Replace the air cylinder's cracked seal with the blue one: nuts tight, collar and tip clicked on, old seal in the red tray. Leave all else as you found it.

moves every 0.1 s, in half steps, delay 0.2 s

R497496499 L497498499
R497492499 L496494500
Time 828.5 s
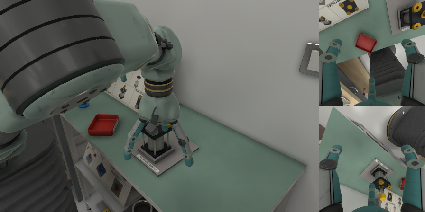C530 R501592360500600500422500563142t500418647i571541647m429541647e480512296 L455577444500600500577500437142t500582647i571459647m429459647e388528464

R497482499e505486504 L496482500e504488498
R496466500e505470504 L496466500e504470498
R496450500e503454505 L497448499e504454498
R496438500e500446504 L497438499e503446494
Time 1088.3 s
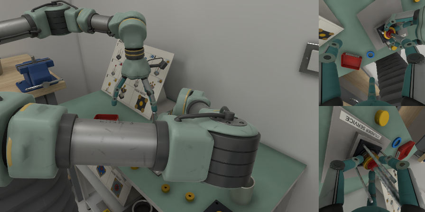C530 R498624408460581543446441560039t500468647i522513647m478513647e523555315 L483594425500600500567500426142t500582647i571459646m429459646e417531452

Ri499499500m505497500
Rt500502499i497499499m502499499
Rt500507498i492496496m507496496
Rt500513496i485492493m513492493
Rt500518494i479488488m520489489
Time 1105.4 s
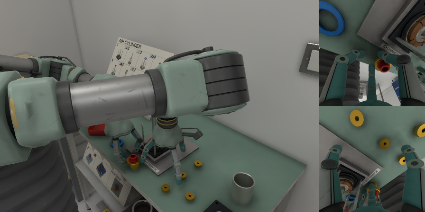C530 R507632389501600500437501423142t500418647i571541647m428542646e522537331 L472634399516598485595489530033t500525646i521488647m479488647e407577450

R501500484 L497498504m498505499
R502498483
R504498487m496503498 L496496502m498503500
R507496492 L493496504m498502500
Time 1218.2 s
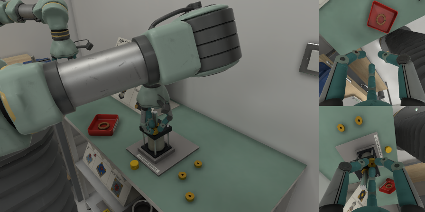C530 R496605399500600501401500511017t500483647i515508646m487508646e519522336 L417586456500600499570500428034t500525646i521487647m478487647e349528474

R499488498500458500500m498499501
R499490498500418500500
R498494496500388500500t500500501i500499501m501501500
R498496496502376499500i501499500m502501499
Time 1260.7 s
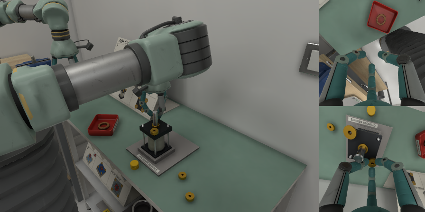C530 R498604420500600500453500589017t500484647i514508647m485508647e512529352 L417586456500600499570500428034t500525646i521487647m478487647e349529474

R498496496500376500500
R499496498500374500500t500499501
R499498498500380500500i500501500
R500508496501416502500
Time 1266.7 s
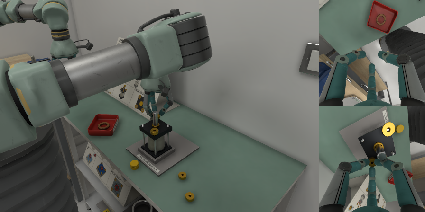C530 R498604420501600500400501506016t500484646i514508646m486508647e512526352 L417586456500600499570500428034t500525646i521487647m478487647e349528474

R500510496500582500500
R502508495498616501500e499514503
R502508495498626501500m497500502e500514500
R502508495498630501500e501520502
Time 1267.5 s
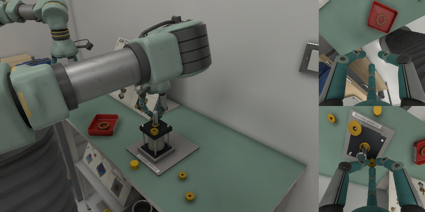C530 R498604420500600500455500589017t500483646i515508646m488509645e512530352 L417586456500600499570500428034t500525646i521487647m478487647e349528474

R500490496500420500500
R498494496500388500500t500501500m501500499
R498496496500376500500m502500498
R498496496500374500500m502500499
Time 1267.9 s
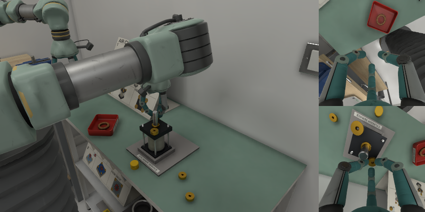C530 R498603420500600500427500569019t500483646i514508646m483508648e512528352 L417586456500600499570500428034t500525646i521487647m478487647e349528474

R501498497502380499500
R501508497500416500500
R499516498500466500500
R498514496500530500500
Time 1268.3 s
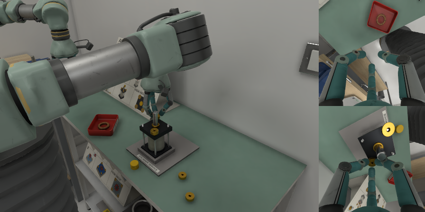C530 R498604420500600500400500505017t500484646i514508646m485508647e512526352 L417586456500600499570500428034t500525646i521487647m478487647e349528474

R500508496500582500500
R500506496500614500500
R500506496500626500500
R500506496500630500500i500502501
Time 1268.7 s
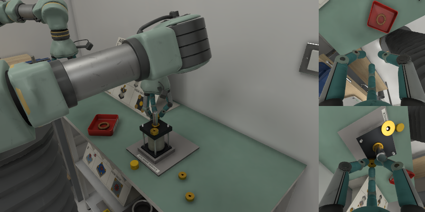C530 R498605420500600500408500539017t500484646i515507646m486508646e512528352 L416586456500600499570500428034t500525646i521487647m478487647e349528474

R500504496498622501500i499502501
R500496496498586501500
R500488496500538500500t500499500
R501488497500474500500i499502500
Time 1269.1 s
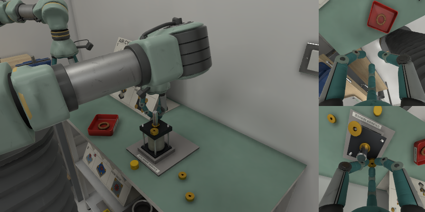C530 R498605420500600500455500589017t500484646i515507647m486509647e512531352 L417586456500600499570500428034t500525646i521487647m478487647e349528474

R501490497500420500500
R500494496500388500500t500501500
R500494496502376499500t500501500i500499500
R500496496502374499500
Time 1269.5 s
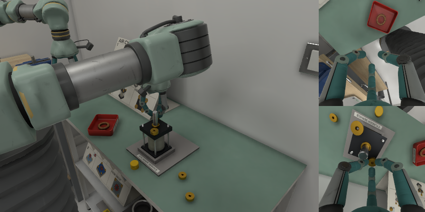C530 R498603420500600500427500569018t500483646i514509647m485508647e512529352 L417586456500600499570500428034t500525646i521487647m478487647e349528474

R498498496500380500500
R499508498500418500500
R499516498500466500500
R498516496500530500500
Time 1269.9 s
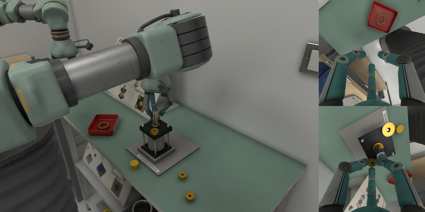C530 R498604420501600500400501506017t500484646i514508647m485508647e512526352 L417586456500600499570500428034t500525646i521487647m478487647e349528474

R500508496500582500500
R502508495500614500500i500501500
R502508495500626500500
R500508496498628501500e499516503
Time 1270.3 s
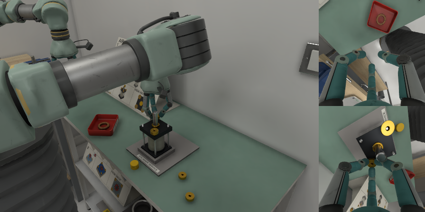C530 R498605420501600500408500539017t500484647i515507647m486509646e512529352 L416586456500600499570500428034t500525646i521487647m478487647e349528474

R500504496498622501500e499514503
R500496496498586501500
R500488496500538500500i499502500
R500488496500474500500
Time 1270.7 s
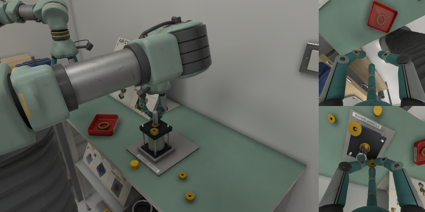C530 R498605420500600500454500589017t500484647i515507646m486509646e512530352 L417586456500600499570500428034t500525646i521487647m478487647e349529474

R500490496500422500500m499499500
R500494496500388500500i500499500
R500496496500376500500m501500500
R499496498500374500500
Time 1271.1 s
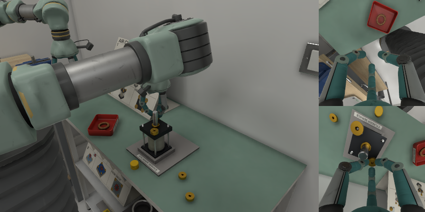C530 R498604420500600500428500569017t500484647i514509646m485508647e512528352 L417586456500600499570500428034t500525646i521487647m478487647e349528474

R499496498503380501500
R499498498501416502500
R500498496
R500498496500488500500
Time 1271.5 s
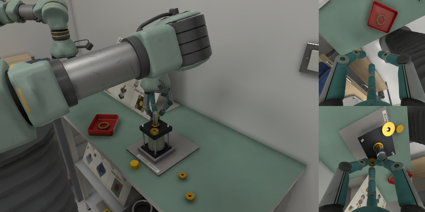C530 R498603420500600500400500506016t500484647i514508646m486508647e511526352 L417586456500600499570500428034t500525646i521487647m478487647e349528474

hold
hold
R501508497
R501516497500508500500
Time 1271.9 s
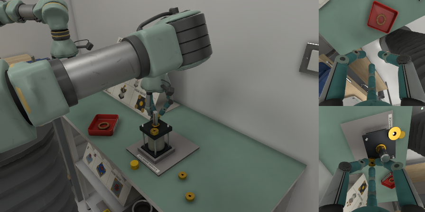C530 R498603420500600500400500500016t500484647i514508646m486508647e511526352 L417586456500600499570500428034t500525646i521487647m478487647e349528474

R500516496500544500500
R500510496499584498500m499500500
R500510496499614498500i500501500m498500501
R500508496498624501500
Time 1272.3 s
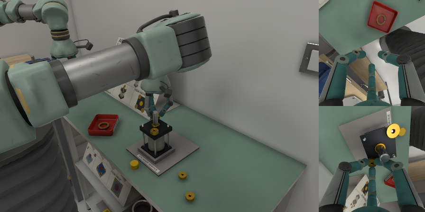C530 R498605420500600501402500522016t500484647i514507646m487508646e512528352 L416586456500600499570500428034t500525646i521487647m478487647e349528474

R502508495498628501500
R502506495498622501500i499502501m497500502
R500498496499586498500
R500490496500538500500i499503501m496500502
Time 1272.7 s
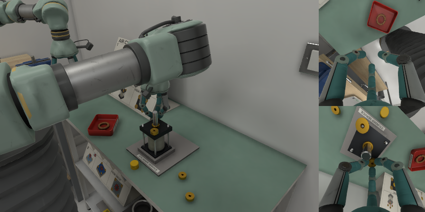C530 R498605420500600500444500583016t500484647i515507646m488508645e512530352 L417586456500600499570500428034t500525646i521487647m478487647e349528474

R500488496500472500500m496500502
R500490496500420500500
R500494496500386500500i500499500m501500500
R498496496500376500500m502500499
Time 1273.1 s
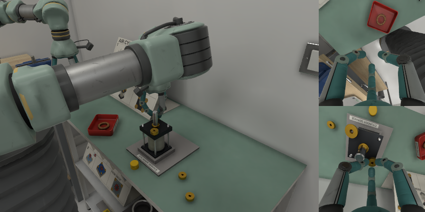C530 R498604420500600500442500581018t500484647i514510647m484508648e512529352 L417586456500600499570500428034t500525646i521487647m478487647e349528474

R500496496500374500500
R499498498500380500500
R501508497500416500500
R499516498500464500500
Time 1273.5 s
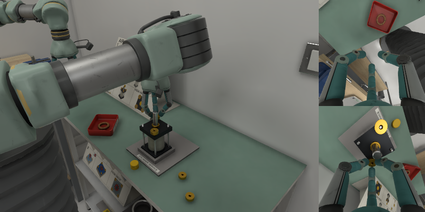C530 R498603420501600500402501519017t500484647i514509647m486508647e512527352 L417586456500600499570500428034t500525646i521487647m478487647e349528474

R498514496501530502500
R500510496500582500500
R502508495500616500500
R502508495500626500500i500501499
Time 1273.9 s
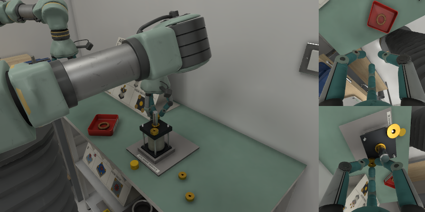C530 R498605420500600500402500521016t500484647i515508647m487508646e512528352 L416586456500600499570500428034t500525646i521487647m478487647e349528474

R502508495498630501500m498500502
R500506496498622501500m497500502
R500498496498586501500i499500500
R499490494498538501500i498500500m496500502
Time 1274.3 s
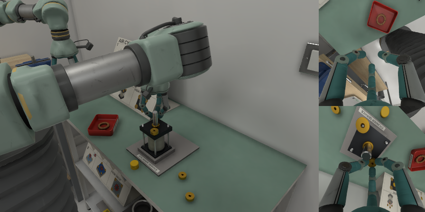C530 R498605420500600501444500583016t500484647i515508646m488508645e512531352 L417586456500600499570500428034t500525646i521487647m478487647e349528474

R501488493500474500500m496500502
R500488496500422500500
R500494496500388500500m501500500e493478508
R499496498500376500500i501500500
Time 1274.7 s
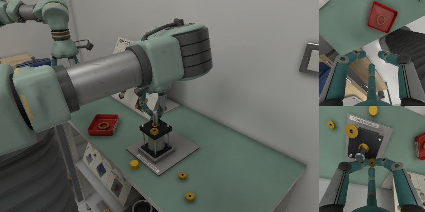C530 R498604420500600500441500581018t500484647i514508646m484508648e512530352 L417586456500600499570500428034t500525646i521487647m478487647e349528474

R499496498502374499500m502500499
R499498498502380499500
R500508496500416500500
R500516496500464500500
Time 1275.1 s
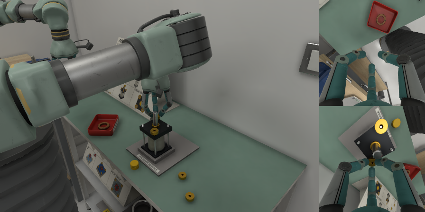C530 R498603420500600500402500519017t500484647i514508646m486508647e512526352 L417586456500600499570500428034t500525646i521487647m478487647e349528474

R500516496500530500500
R500510496500582500500
R500508496498616501500m498500501
R502508495498628501500
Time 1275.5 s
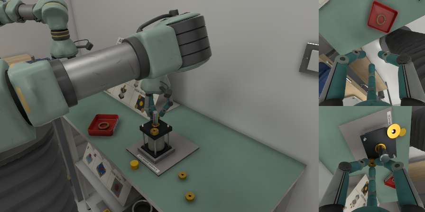C530 R498605420501600501402500521016t500484647i515508646m488508645e512527352 L416586456500600499570500428034t500525646i521487647m478487647e349528474

R502508495498630501500i499501501m497500502
R501506493498622501500
R499498494497586499500m496500502
R499488494499538498500m495500503
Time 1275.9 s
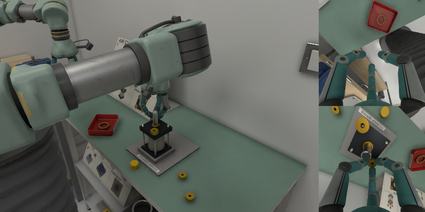C530 R498605420500600500444500583016t500483647i515508647m488509645e512530352 L417586456500600499570500428034t500525646i521487647m478487647e349528474

R500488496500472500500i499500500
R501490497500420500500m497499501
R501494497500388500500m501500499
R498496496500378500500m502500498
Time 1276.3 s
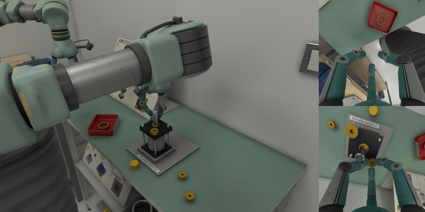C530 R498604420500600500441500581018t500484647i514509647m483508648e512529352 L417586456500600499570500428034t500525646i521487647m478487647e349528474

R500498496501374502500m502500499
R498498496501380502500
R501508497500416500500
R499516498500466500500
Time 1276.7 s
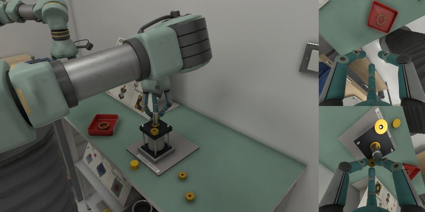C530 R498604420500600500402500518017t500484647i514509647m485508647e512527352 L417586456500600499570500428034t500525646i521487647m478487647e349528474

R499514498500530500500
R500510496500582500500i500500499
R502508495500614500500
R502508495500626500500
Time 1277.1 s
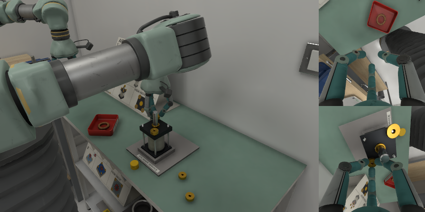C530 R498605420500600500402500521016t500484647i515507647m487508646e512528353 L416586456500600499570500428034t500525646i521487647m478487647e349528474

R500508496498630501500
R500506496498624501500m498500502
R500496496497588499500
R499488494499538498500m497501502
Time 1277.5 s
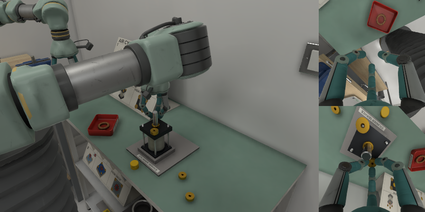C530 R498605420500600500444500583016t500484647i515508646m487508645e512531352 L417586456500600499570500428034t500525646i521487647m478487647e349528474

R500488496500472500500
R500490496500420500500
R500494496500388500500m500500499
R500496496500376500500m501499499
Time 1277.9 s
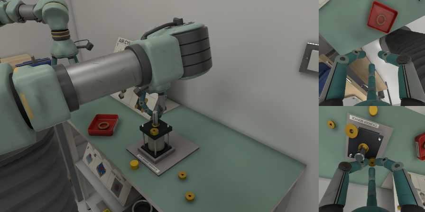C530 R498604420500600500441500581018t500484647i514509646m485509647e512530352 L417586456500600499570500428034t500525646i521487647m478487647e349528474

R498496496501374502500
R499500498501380502500
R499508498500416500500
R501516497500466500500
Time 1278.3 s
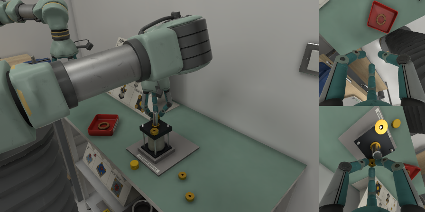C530 R498604420500600500402500518017t500484647i514509646m485508646e512527352 L417586456500600499570500428034t500525646i521487647m478487647e349528474

R500514496500530500500
R500508496500582500500
R500508496500614500500m499500501
R502508495500626500500
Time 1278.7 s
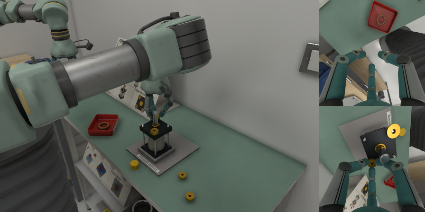C530 R498605420500600500402500521016t500484647i515508646m487508646e512528352 L416586456500600499570500428034t500525646i521487647m478487647e349528474

R502506495498630501500i499500501m498500502e499514503
R500506496497624499500
R500506496497588499500
Rm497500502
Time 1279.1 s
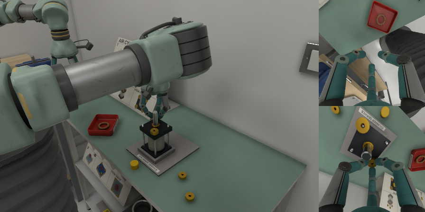C530 R498605420500600500444500583016t500484647i515508647m487509646e512530352 L416586456500600499570500428034t500525646i521487647m478487647e349529474

Ri499501500
Rm496500502
hold
hold
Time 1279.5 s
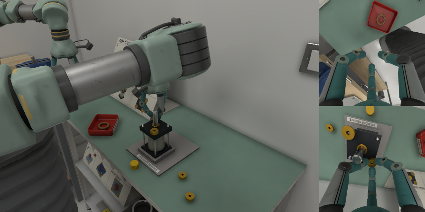C530 R498605420501600500460500592016t500483647i515508647m487508646e512530352 L416586456500600499570500428034t500525646i521487647m478487647e349529474

R502498495m496500502
R502488495500496500500i499501499
R502488495500460500500m495500502
R500490496501418502500m498500500
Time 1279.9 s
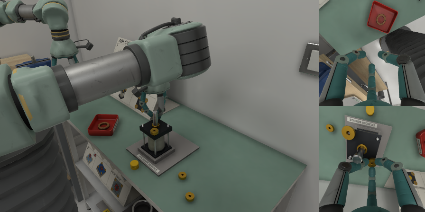C530 R498605420500600500460501591018t500484647i515509647m485508647e512530352 L417586456500600499570500428034t500525646i521487647m478487647e349529474

R498494496501386502500m502500499
R498496496500376500500
R498496496502374499500i501500501
R498498496500380500500
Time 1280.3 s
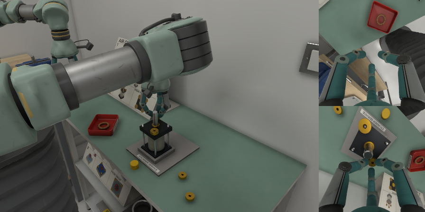C530 R498604420500600500416500554017t500484647i514509646m484508647e512528352 L417586456500600499570500428034t500525646i521487647m478487647e349529474

R498508496500416500500
R499516498500464500500i500499500
R501516497500530500500
R500508496500582500500
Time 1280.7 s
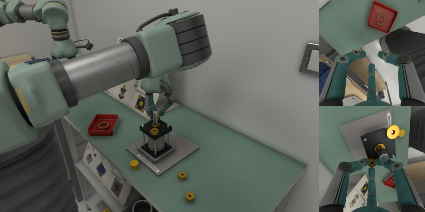C530 R498605420500600500400500502017t500484647i515509647m485508647e511527353 L417586456500600499570500428034t500525646i521487647m478487647e349529474

R502506495500616500500
R502506495500626500500
R502506495500630500500
R500504496498622501500i498501499
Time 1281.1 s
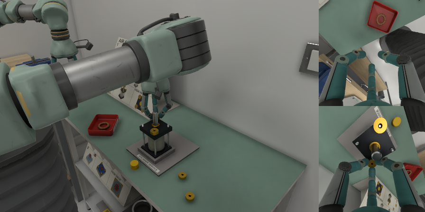C530 R498605420500600500417500556017t500484646i516508647m486509646e512529352 L416586456500600499570500428034t500525646i521487647m478487647e349529474

R500496496498586501500
R500488496498538501500
R500486496500472500500
R500488496500420500500
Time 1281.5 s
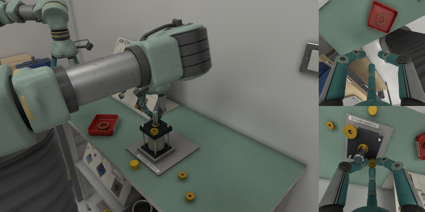C530 R498605420500600500458500591017t500484647i515509646m486509647e512531352 L417586456500600499570500428034t500525646i521487647m478487647e349529474

R500492496502388499500
R498496496502378499500i500500501
R498498496500374500500
R499500498500380500500
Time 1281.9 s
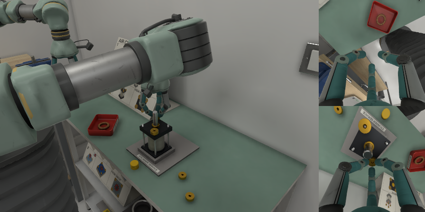C530 R498604420501600500416500554017t500484646i514509646m485508647e512528352 L417586456500600499570500428034t500525646i521487647m478487647e349529474

R501508497500416500500
R501516497500466500500
R500514496500530500500
R500510496500582500500
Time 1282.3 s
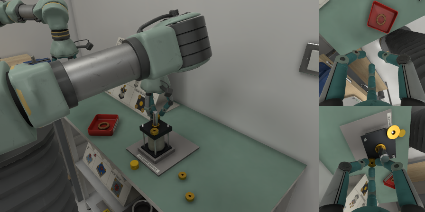C530 R498605420501600500400501502017t500484646i514509647m486508647e511527352 L417586456500600499570500428034t500525646i521487647m478487647e349529474

R500508496500614500500i500500499
R500508496500626500500
R502508495498630501500
R502504495498624501500i499500500
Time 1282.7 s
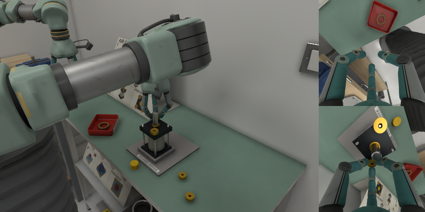C530 R498605420501600501417500556017t500484647i515508646m487509646e512530352 L416586456500600499570500428034t500525646i521487647m478487647e349529474

R502496495498586501500
R500488496500538500500i498500500m497499501
R500488496500472500500
R500490496500420500500
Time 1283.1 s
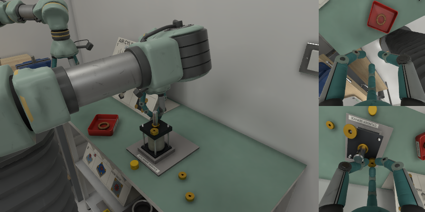C530 R498605420500600500458500591017t500484647i515508647m486509647e512531352 L417586456500600499570500428034t500525646i521487647m478487647e349529474

R500494496500388500500m501500500
R498494496500378500500i501500500
R498496496500374500500
R498500496500380500500
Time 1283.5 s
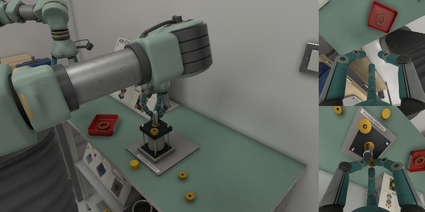C530 R498604420500600500416500554017t500484647i514508646m485508647e512529352 L417586456500600499570500428034t500525646i521487647m478487647e349529474

R499508498501416502500
R501516497500466500500
R501514497500530500500
R500510496500582500500
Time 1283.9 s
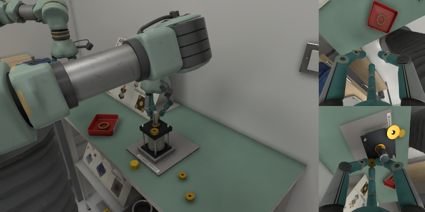C530 R498605420500600500400500502016t500484647i515508646m486508646e512528352 L417586456500600499570500428034t500525646i521487647m478487647e349529474

R502508495500614500500i499500500
R502508495500626500500m498500501e501514502
R501508493498630501500i499501500m497500501e500516504
R501506493498624501500m496500502e500516504
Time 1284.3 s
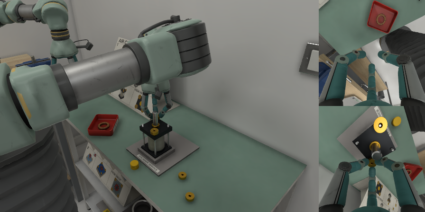C530 R498605420500600501417500556016t500484647i515508646m488508645e512530352 L416586456500600499570500428034t500525646i521487647m478487647e349529474

R500498496498588501500
R500488496497538499500i498500500
R500488496500472500500m496500502
R500490496500420500500i499500500m498500501
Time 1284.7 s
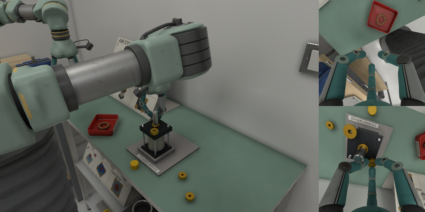C530 R498605420500600500458500591018t500484647i515509647m485509647e512530352 L417586456500600499570500428034t500525646i521487647m478487647e349528474

R500494496500388500500m501500500
R500496496500376500500i501500500m502500499
R498496496501374502500
R499498498503380501500
